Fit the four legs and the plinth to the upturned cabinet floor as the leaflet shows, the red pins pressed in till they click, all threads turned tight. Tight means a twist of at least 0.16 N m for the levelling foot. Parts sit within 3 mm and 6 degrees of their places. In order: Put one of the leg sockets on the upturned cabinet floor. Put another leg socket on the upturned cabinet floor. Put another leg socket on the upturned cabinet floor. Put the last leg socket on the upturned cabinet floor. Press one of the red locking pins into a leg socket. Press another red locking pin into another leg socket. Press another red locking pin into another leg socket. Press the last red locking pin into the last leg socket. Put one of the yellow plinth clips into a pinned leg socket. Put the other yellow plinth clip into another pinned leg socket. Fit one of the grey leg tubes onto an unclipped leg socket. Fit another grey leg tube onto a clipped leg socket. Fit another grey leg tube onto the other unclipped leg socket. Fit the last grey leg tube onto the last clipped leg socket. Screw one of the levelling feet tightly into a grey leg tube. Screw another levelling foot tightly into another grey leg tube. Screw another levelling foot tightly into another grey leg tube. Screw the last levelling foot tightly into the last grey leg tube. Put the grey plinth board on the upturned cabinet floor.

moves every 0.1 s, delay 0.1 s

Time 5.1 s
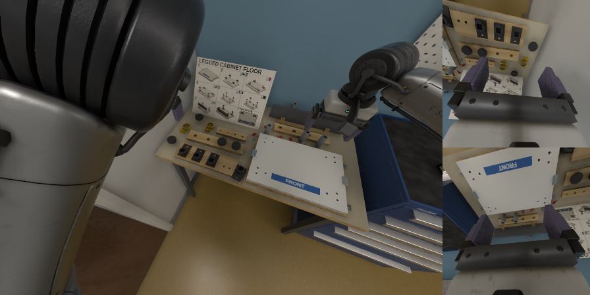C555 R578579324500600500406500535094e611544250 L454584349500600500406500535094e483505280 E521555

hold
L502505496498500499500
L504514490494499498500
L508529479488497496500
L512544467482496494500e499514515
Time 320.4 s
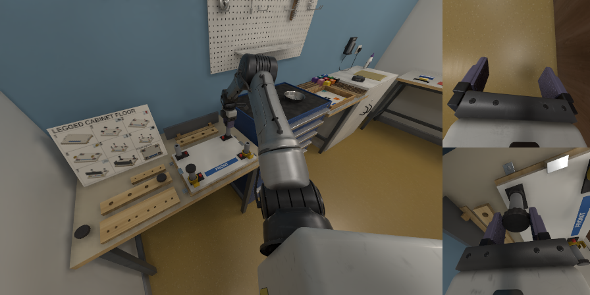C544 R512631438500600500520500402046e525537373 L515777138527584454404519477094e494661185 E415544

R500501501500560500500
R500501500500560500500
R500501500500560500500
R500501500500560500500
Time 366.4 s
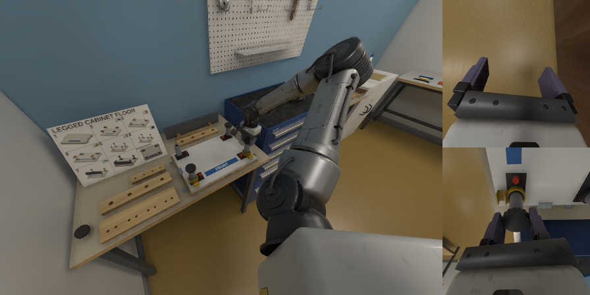C544 R536631399500600500442500581046e580529357 L514777138527584454404518477094e494661186 E415544

R500500500500560500500
R500500500500560500500
R500500500500560500500
R500500500500560500500
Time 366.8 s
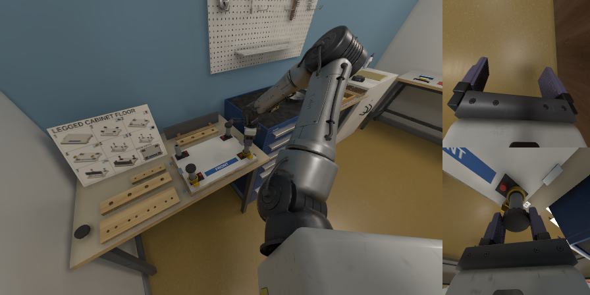C544 R536631399500600500526500597046e572524358 L514777138527584454404518477094e494661186 E415544

R500500500500561500500
R500500500500560500500
R500500500500560500500
R500500500500560500500
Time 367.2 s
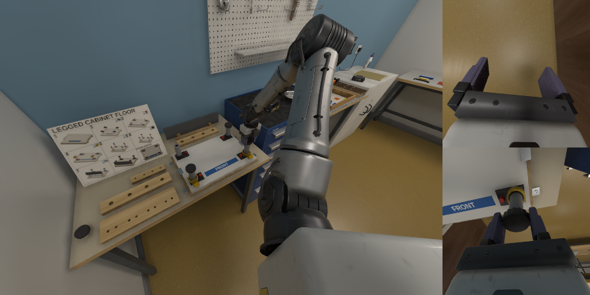C544 R536632399500600500591500541046e560518359 L514777138527584454404518477094e494661186 E415544

R500501501500560500500
R500501501500560500500
R500500500500560499500
R500500500501560499500
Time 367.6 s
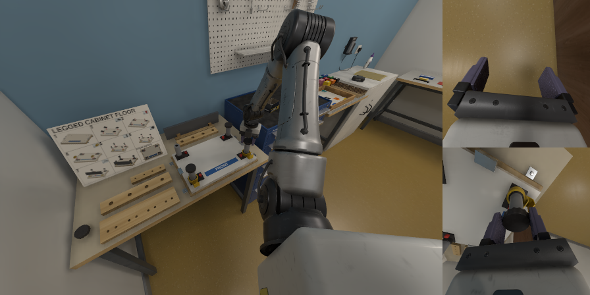C544 R536632399500600500589500454046e548515359 L514777138527584454404518477094e494661186 E415544

R500501500501560500500
R500500501500560500500
R500500501500559500500
R500501500500559500500e477501500
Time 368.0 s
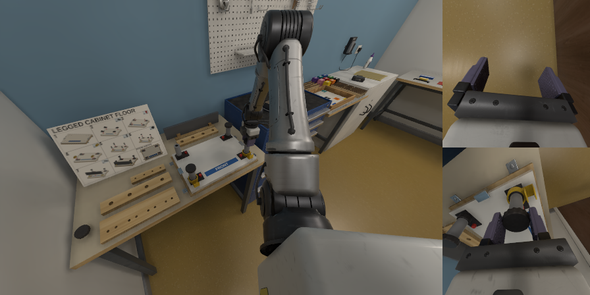C544 R536632399500600500521500402046e537514360 L515777138527584454404519477094e494661186 E415544

R500501500500560500500
R500500500500560500500
R500500500500560500500
R500501500500560499500e474505500
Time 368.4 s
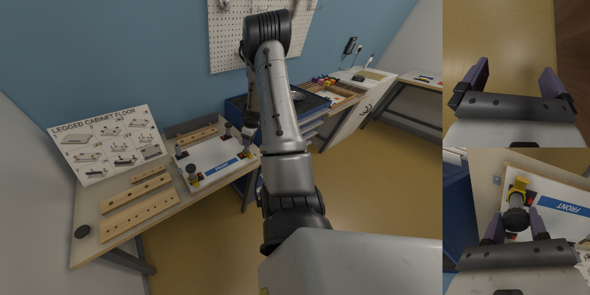C544 R536632399500600500438500422046e526515360 L514777138527584454404519477094e494661186 E415544

R500501501500560499500
R500500500500556500500
R500500500501535500500
hold
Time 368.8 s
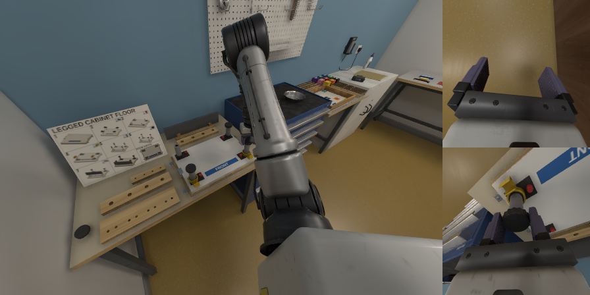C544 R536632399500600500400500493046e515517360 L514777138527584454404518477094e494661186 E415544

R500500501500502500500
hold
hold
R500500500500499500510
hold
